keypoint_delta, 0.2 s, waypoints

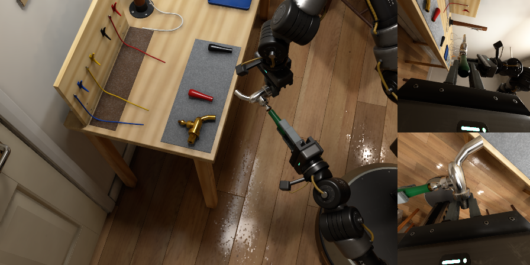R 112 1068 596, 4 100 -6, -49 7 87, 20. L 132 1064 477, -50 1 87, 5 -100 4, 24. Camera 1231, -8 91 40, 100 8 0

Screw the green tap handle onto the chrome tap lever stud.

R500499500490501516510499481 L500499500506526504493473496
